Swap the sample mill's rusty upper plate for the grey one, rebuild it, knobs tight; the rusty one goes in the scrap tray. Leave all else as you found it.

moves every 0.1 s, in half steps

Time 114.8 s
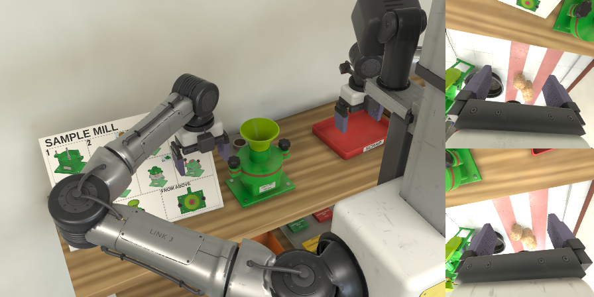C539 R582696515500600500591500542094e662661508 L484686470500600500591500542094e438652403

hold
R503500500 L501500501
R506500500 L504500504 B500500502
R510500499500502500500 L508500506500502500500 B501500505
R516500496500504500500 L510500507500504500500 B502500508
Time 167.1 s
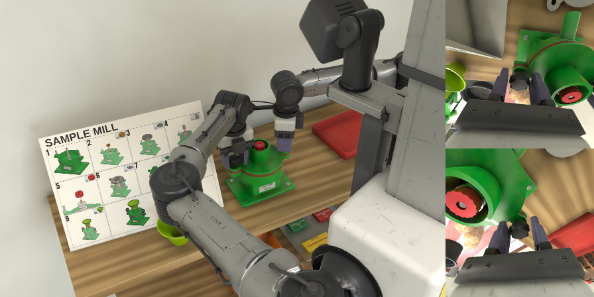C539 R537723529500600500525500597040e619673535 L502723512500600500596500527040e474674435

R500500500500602500500 L500500500500602500500
R500500500500602500500 L500500500500602500500
R501500499500602500500 L501502499500602500500e500494503
R500500500500604500500 L501500499500604500500
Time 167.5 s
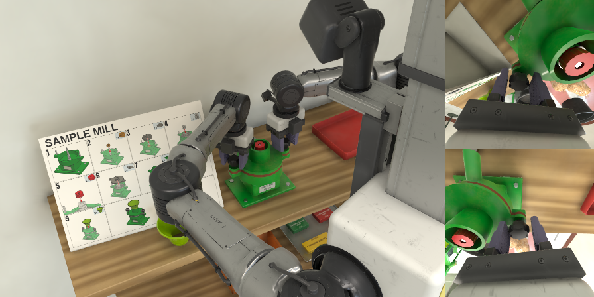C539 R537723529500600500585500553040e619674535 L502723512500600500588500453040e474673435

R499500499500604500500e497500500 L499500499500604500500
R499500499500602500500 L497498500500602500500
R500500500500602500500 L499500501500602500500
R501500499500596500500 L500500500500596500500
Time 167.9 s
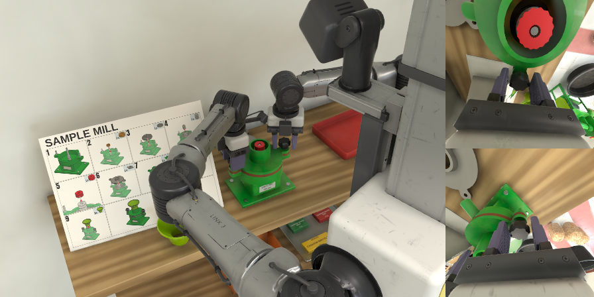C539 R537723529500600500598500479040e619675535 L502723512500600500531500405040e474673435

R501500499500560500500 L501500499500560500500e499494499
R500500500500522500500 L500500500500522500500
hold
hold
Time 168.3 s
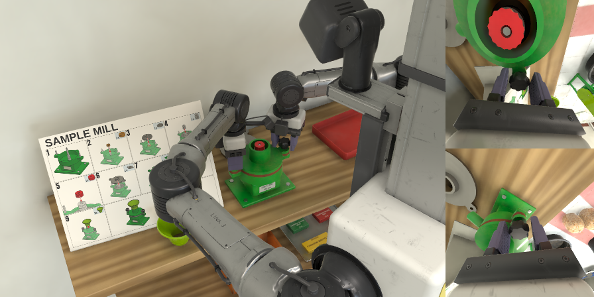C539 R537723529500600500592500462040e619676535 L502723512501600500513500401040e474672435

R500500500500498500460 L500500500501498501460
hold
L499500499500500500500
hold
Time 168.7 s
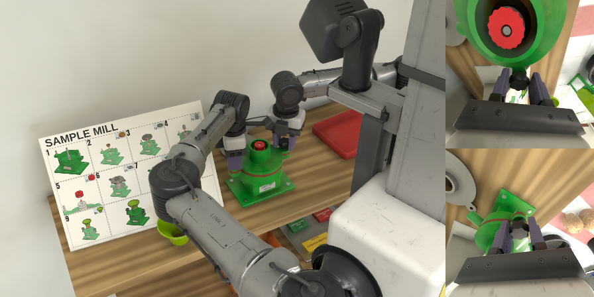C539 R537723529500600500593500463031e619676535 L502723512500600500513500401033e473672435

hold
hold
R500500500500494500500 L501500499500494500500
R500500500500458500500e501490501 L503500500500458500500
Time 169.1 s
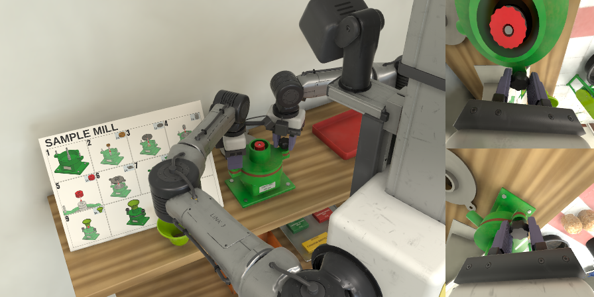C539 R537723529500600500595500468031e619676535 L502723512500600500519500402031e473672435

R500500500500418500500 L503500500500418500500
R500500500500400500500 L503500500500400500500
R500500500500398500500 L501500501500396500500e503496503
R500500500500398500500 L501500501500398500500
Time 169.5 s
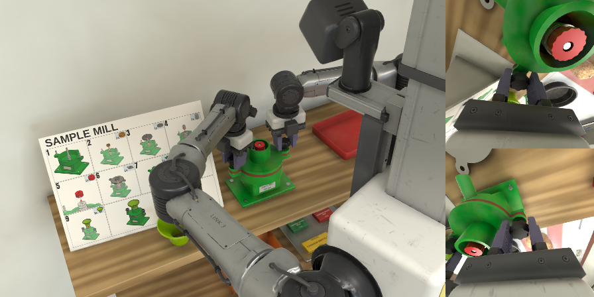C539 R537723529500600500592500539031e619675535 L502723512500600500580500440031e474673435

R500500500500396500500 L501500501500398500500
R500500500500396500500 L501500501500396500500
R500500500500398500500e499492501 L501500501500396500500e501502499
R500500500500398500500 L500500503500396500500
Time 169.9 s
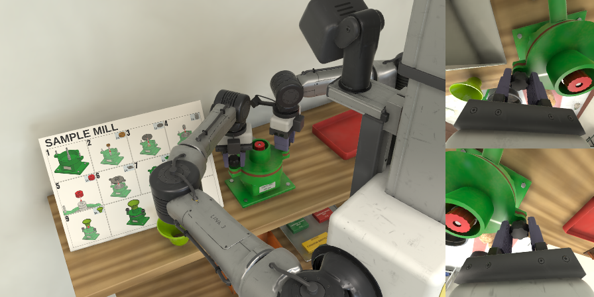C539 R537723529500600500539500592031e619674535 L502723512500600500599500512031e474674435

R500500500500396500500 L500500503500398500500
R499500499500396500500 L499500501501398499500e499504499
R499500499500398500500 L499500501501396499500
R499500499500398500500 L499500501500396500500
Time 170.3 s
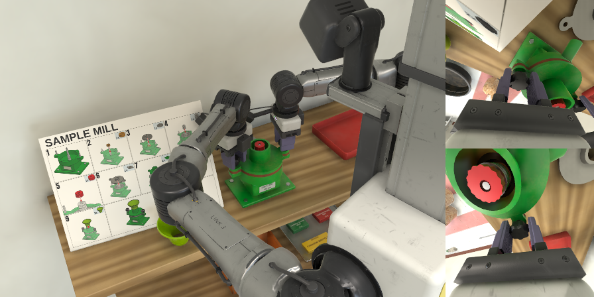C539 R537723529500600500464500593031e618673535 L502723512500600500563500578031e474674435

R499500499500404500500e499494501 L499500501500404500500e500500497
R499500499500438500500 L499500501501440499500
L499500501500478500500
hold
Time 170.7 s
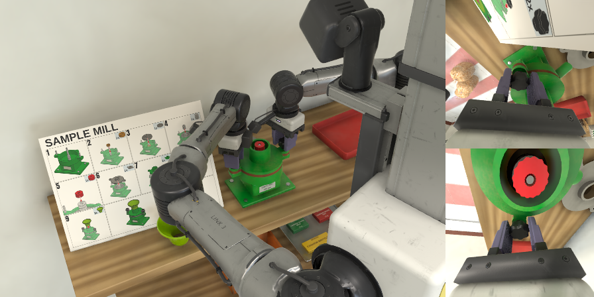C539 R537723529500600500433500574031e618672535 L502723512500600500531500595031e474674436

hold
R499500499500500500510 L499500501500500500510
R499500499500500500509 L497500500500500500509
hold
L500500500
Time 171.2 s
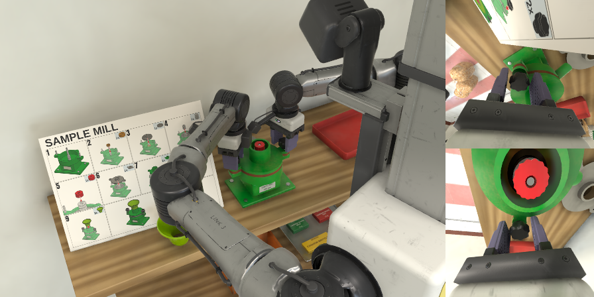C539 R537723529500600500432500574040e618672535 L502723512500600500530500595041e474674435

hold
hold
R501500501500524500500 L500500500500524500500
R501500501500564500500 L500500500500564500500
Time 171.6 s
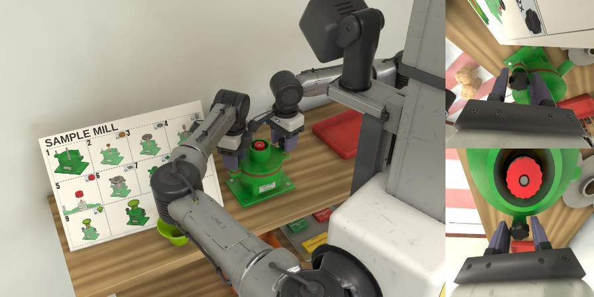C539 R537723529500600500443500582040e618673535 L502723512500600500543500590040e474674436

R501500501500592500500 L500500500500592500500
R500500500500602500500e500500500 L501500499500602500500e497494497
R500500500500604500500 L501500499500604500500
R500500500500604500500 L500500500500604500500
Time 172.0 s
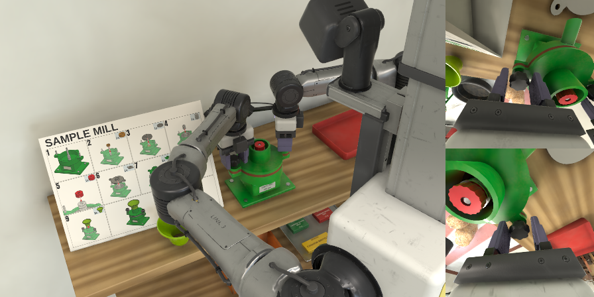C539 R537723529500600500515500599040e618673535 L502723512500600500593500536040e474674435

R501500499500602500500 L500500500500602500500
R501500499500602500500e503500500 L500500500500602500500e497492497
R500500500500604500500 L499500499500604500500
R500500500500604500500 L499500499500604500500
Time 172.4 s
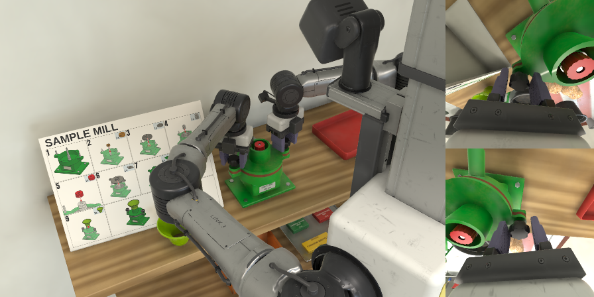C539 R537723529500600500573500568040e618674535 L502723512500600500595500470040e474673435

R501500499500602500500 L500500500500602500500
R501500499500602500500e503500500 L500500500500602500500e500494500
R500500500500602500500 L500500500500602500500
R500500500500602500500 L499500499500602500500
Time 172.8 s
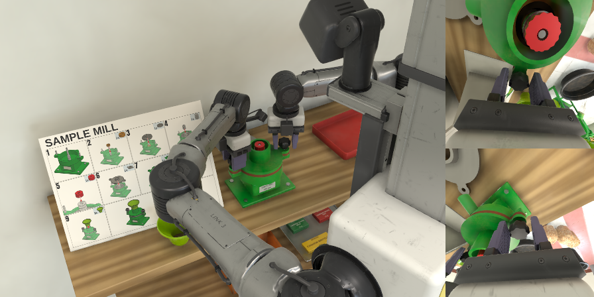C539 R537723529500600500599500488040e619675535 L502723512500600500539500408040e474673435

R500500500500580500500 L499500499500580500500
R500500500500540500500 L500500500500540500500
hold
R500500500
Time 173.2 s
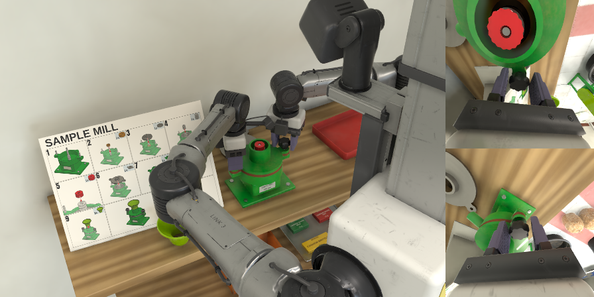C539 R537723529500600500592500462040e619676535 L502723512500600500513500401040e474673435

hold
R500500500500498500460 L500500500500498500460
R500500500
L500500500500500500500
hold
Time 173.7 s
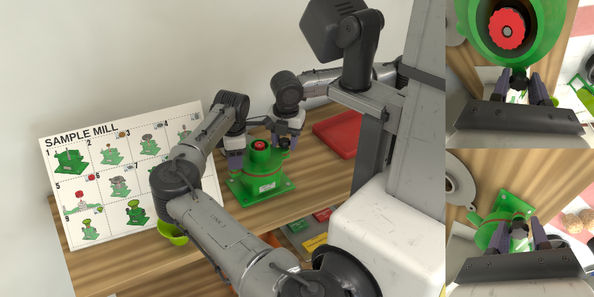C539 R537723529500600500593500463038e619676535 L502723512500600500513500401032e474673435

hold
hold
R500500500500478500500 L500500500500476500500e500496500
R500500500500438500500 L500498500500432500500
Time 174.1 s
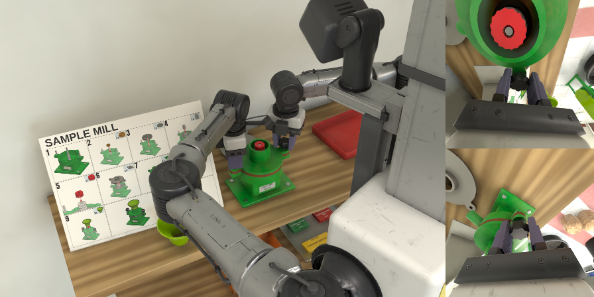C539 R537723529500600500595500468031e619676535 L502723512500600500520500402031e474673435

R500500500500410500500e501488501 L500498500500402500500
R500498500500400500500 L500498500500392500500e499496499
R500498500500400500500 L500498500500392500500
R500498500500400500500 L500498500500390500500
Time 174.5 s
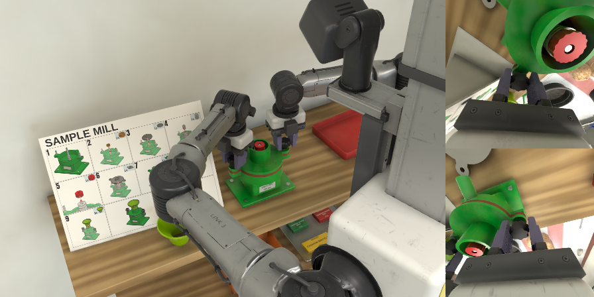C539 R537723529500600500593500537031e619674535 L502723512500600500582500443031e474673435

R500498500500398500500 L500496500500390500500
R500496500500398500500 L500496500500392500500e500498500
R500496500500398500500 L500496500500392500500
R500496500500398500500 L500496500500390500500
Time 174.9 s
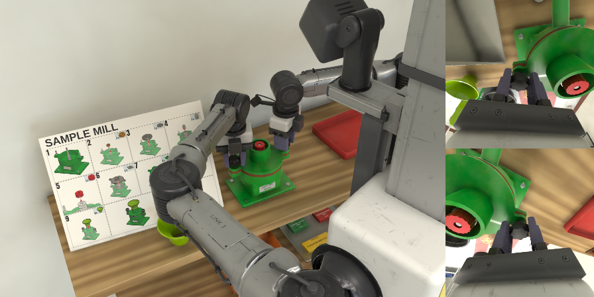C539 R537723529500600500541500591031e619674535 L502723512500600500598500521031e474674435

R500496500499400499500 L500496500500390500500e500498500
R500496500499400499500 L500494500500390500500
R500496500500422500500e501488501 L500496500500416500500
R500500500500462500500 L500502500500458500500
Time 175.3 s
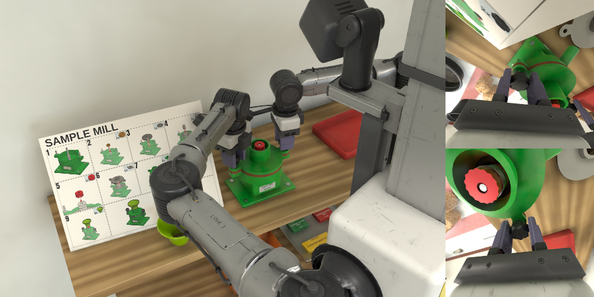C539 R537722529500600500474500597031e618673535 L502722512500600500557500582031e474674435

R500500500500490500500
L500498500
R500500500
R500496500 L500496500
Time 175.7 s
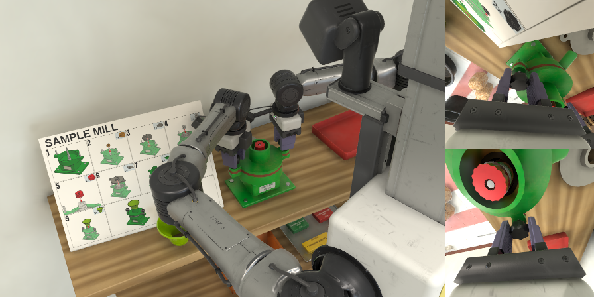C539 R537722529500600500470500595031e618672535 L502722512500600500553500585031e474674435

R500490500 L500492500
R500484500 L500484500
R500478500 L500478500
R520474495500506500500 L493474479500510500500
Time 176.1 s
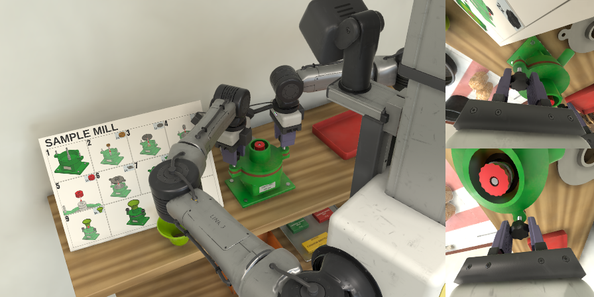C539 R537718529500600500470500595031e618671535 L502718512500600500554500584031e474673435

R557476484500514500500 L481478440500526500500e445484458
R582492473500520500500 L473490412499538499500e426492436
R592512468500522500500 L470508401499542499500e424502426
R581538474499522499500 L473534412499542499500
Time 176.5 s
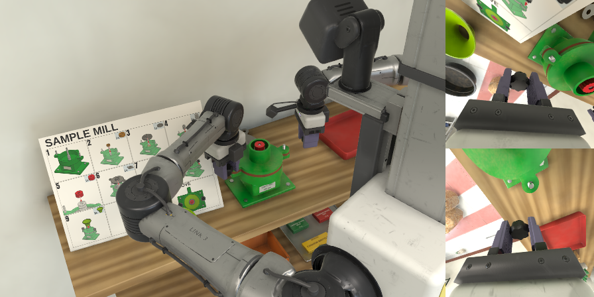C539 R555718524500600501485499599031e634670533 L496717494500600501575499566031e460671423

R558564482499522499500 L480562433497542500500
R535586488499522499500 L488588456497542500500
R518596493500522500500 L493598476500542500500
R510592499500520500500 L496596487500540500500
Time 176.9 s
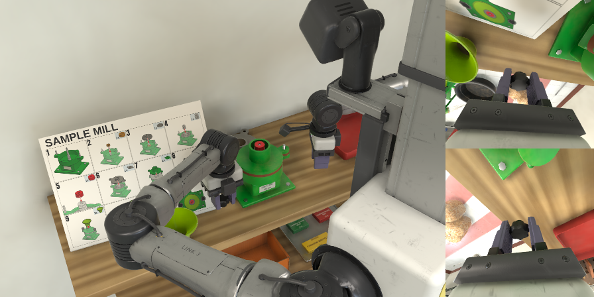C539 R561737521501600500501500600031e641676531 L494736485500600500592500540031e454680414

R506580500500518500500 L497584494500534500500e506534497
R504564499501512501500 L499566499500524500500e506526497
R501548499501506501500 L500548500
R500530500 L501532499
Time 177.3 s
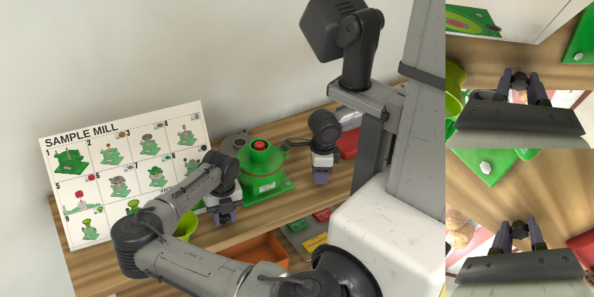C539 R562749521500600500509500600031e641681530 L494750485500600499596500526031e456687414

R500518500 L500518500
R499510501 L499508501
L499504501
R500500500
hold
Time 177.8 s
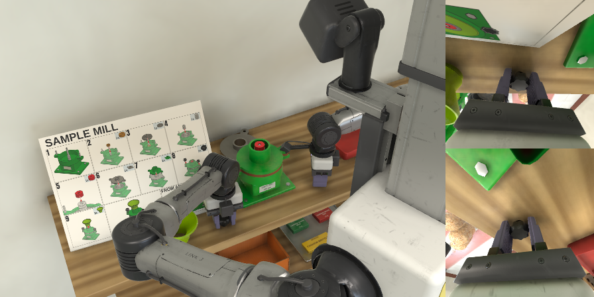C539 R562751521500600500509500600031e640682530 L494751485500600500596500527031e456689414

hold
R500500500500500500529 L501500499500502500540
L501500499500502500540
L500500500500500500540
L499500501500498500540
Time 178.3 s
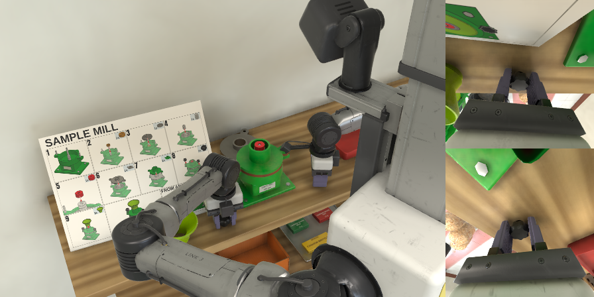C539 R562751521500600500509500600035e640682530 L494751485500600500597500526031e456689414

L500500500500500500540
L500500500500500500535
hold
hold
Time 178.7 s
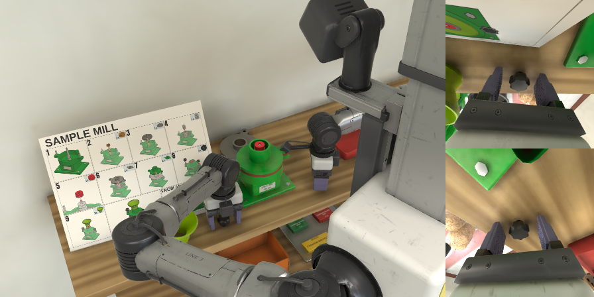C539 R562751521500600500509500600060e640682530 L494751485500600500596500526064e456689414

hold
hold
R501492499 L500492500
R501478499 L500478500
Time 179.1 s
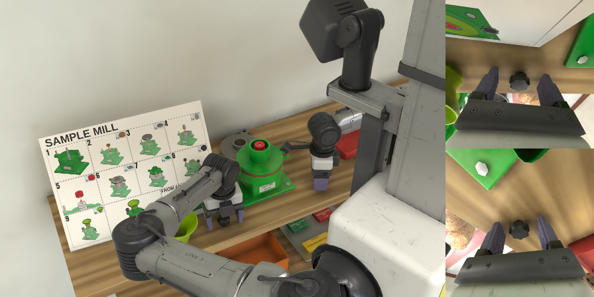C539 R562751521500600500509500600060e640682530 L494751485500600500596500526072e456689414

R500464500 L500454500
R499450501 L500424500
R499442504500512500500 L500404500e487444501
R501438507499532499500e510474502 L499400501
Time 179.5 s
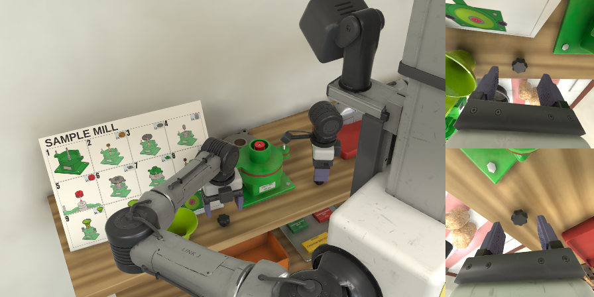C539 R562741521500600500512500599060e642679530 L494736485500600500596500526072e454681414

R503434511499546499500e510468502 L501402501500500500500
R503432514500550500500e508470500 L503402503
R504434513500552500500e510480499 L513410516
R503434511500552500500e507482499 L526422536
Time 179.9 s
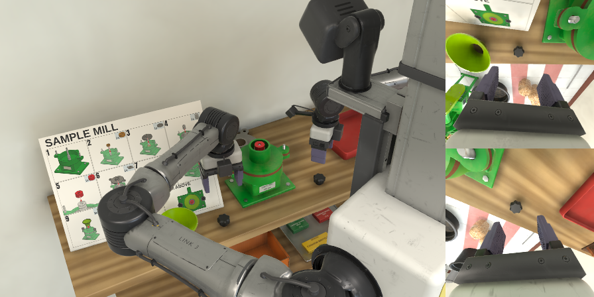C539 R563726524500600500547500588060e644673530 L495715486500600500596500526072e454669415

R501434513500552500500e506480500 L542444557
R503434514500550500500 L552470573
R503442511500544500500 L560490578
R503454509500534500500 L561498580
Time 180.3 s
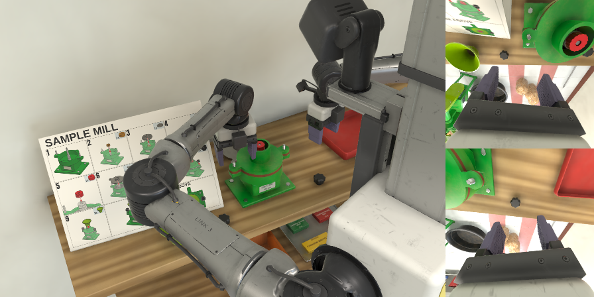C539 R563712527500600500576500566060e645669530 L505707501500600500596500526072e466665429

R501472504500522500500 L559504580
R500488503500510500500 L557512578
L550524568
L536542548e563518536
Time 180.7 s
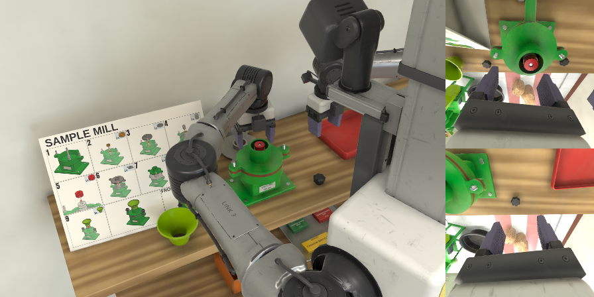C539 R563709527500600500582500557060e645668530 L517709517500600499597500526072e484666442

L520550526e535518519
L507548510
L499540501
L497530500
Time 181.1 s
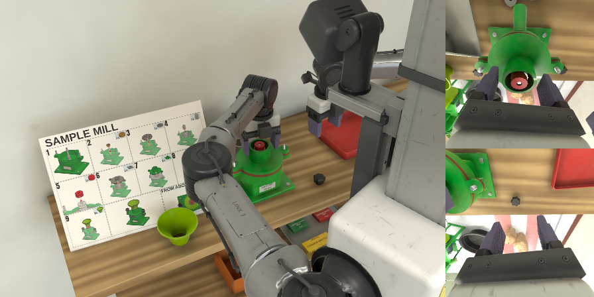C539 R563709527500600500582500558060e645668530 L520719520500600500596500526072e489671445

R500500500 L500520500
L500512500
L500506500
hold
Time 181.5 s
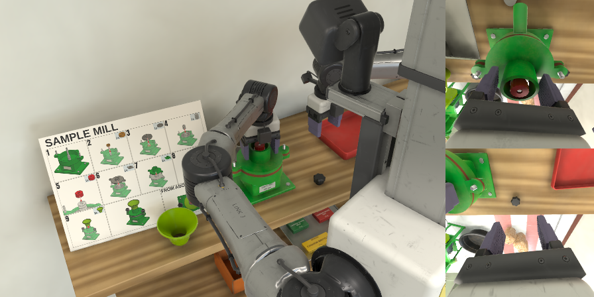C539 R563709527500600500582500558060e645668530 L520722520500600500596500526072e489672445

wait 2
L500502500500500500460
L500502500500500500460
L500500500500500500460
hold
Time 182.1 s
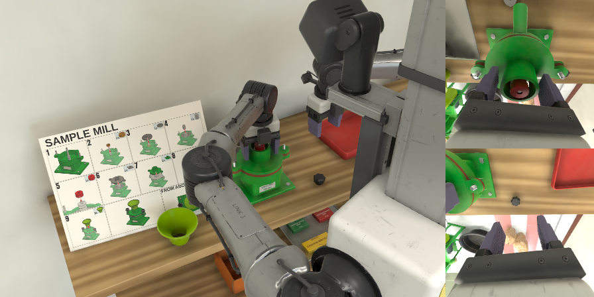C539 R563709527500600500582500558060e645668530 L520722520500600500596500526071e489673445

L500500500500500500460
L500500500500500500460
L500500500500500500490
L500500500500500500490
L500496500500500500490
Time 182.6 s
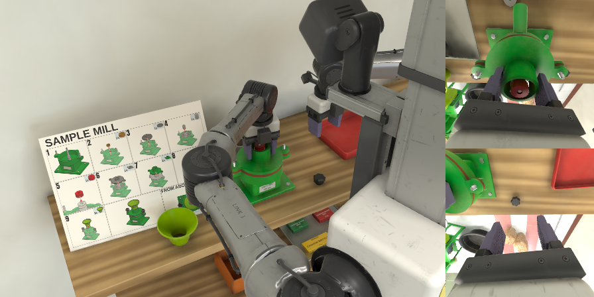C539 R563709527500600500582500558060e645668530 L520722520500600500596500526057e489672445

L500488500
L500476500
L499464501
L499446501
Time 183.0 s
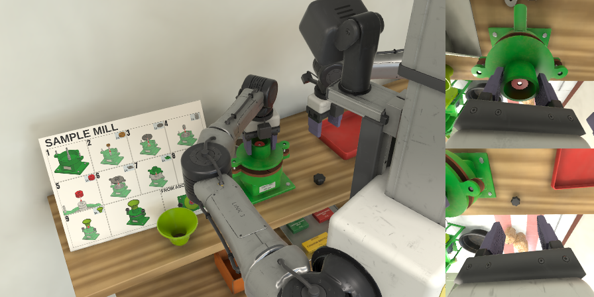C539 R563709527500600500582500558060e645668530 L519717520500600500596500526057e489670445

L500430500
R487500498 L486432489
R468498495500498500500 L461452466
R438498491500496500500 L440474447e423484452
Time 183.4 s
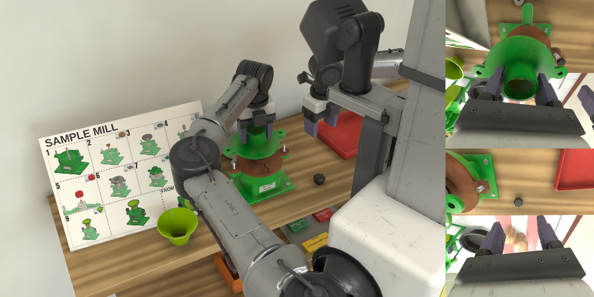C539 R559708527500600500581500558060e642669531 L514705515500600500596500526057e484664442

R410498485500496500500 L430490437e417492447
R396496485500496500500 L429498436e419496440
R394494486500494500500 L429500436
R394498486500494500500 L429504436
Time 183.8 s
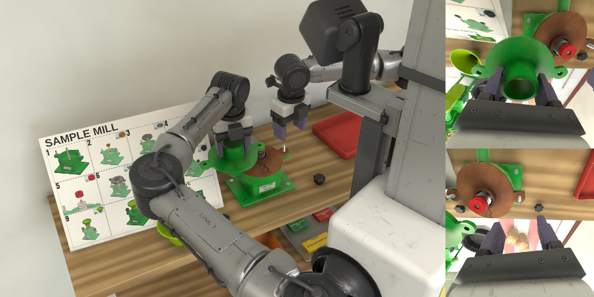C539 R537708523501600500579500561060e620669535 L499705501500600500596500526057e466663429

R394500483500494500500 L430500434
R411516486501494501500 L430500437
R441540491501496501500e441512494 L430500437
R470558495 L436502440
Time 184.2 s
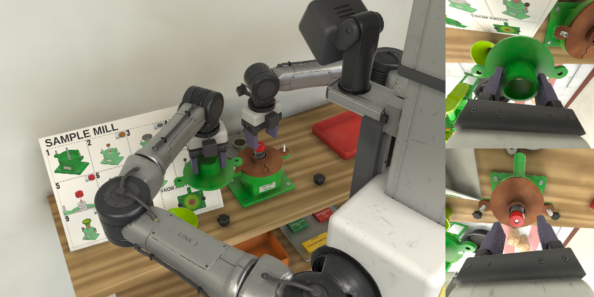C539 R520713520501600500577499564060e601671535 L484705487500600500597500526057e453664415

R490564498499498501500 L445500447
R499560501 L457500459
R501546501 L468498473
R501532501 L480498486
